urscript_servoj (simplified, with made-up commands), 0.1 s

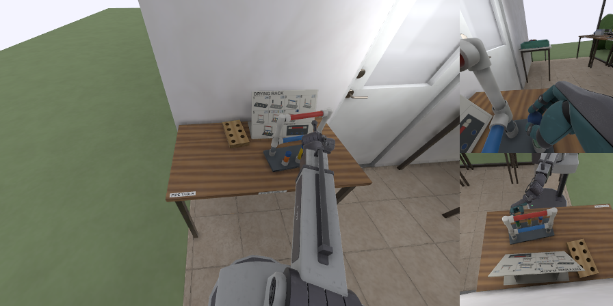R joints 11 89 73 -42 -50 114, 734 -223 147, 68 -3 -73, -6 -100 -2, 18, tips 16 29 122, 26 59 122, 5 65 123, -8 29 64, -17 31 57. Torso joints 561. Base. Camera 33 180 776, 67 8 -74, 12 -99 0
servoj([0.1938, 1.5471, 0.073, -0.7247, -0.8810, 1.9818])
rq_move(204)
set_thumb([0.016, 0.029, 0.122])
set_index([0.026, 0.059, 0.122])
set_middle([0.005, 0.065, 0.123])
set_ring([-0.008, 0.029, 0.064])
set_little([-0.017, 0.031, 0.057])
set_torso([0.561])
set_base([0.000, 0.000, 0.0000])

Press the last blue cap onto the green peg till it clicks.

servoj([0.1937, 1.5323, 0.074, -0.7261, -0.8705, 1.9918])
rq_move(246)
set_thumb([0.022, 0.073, 0.096])
set_index([0.019, 0.036, 0.113])
set_middle([0.005, 0.039, 0.110])
set_ring([-0.008, 0.030, 0.063])
set_little([-0.016, 0.031, 0.058])
set_base([0.000, 0.000, 0.0001])
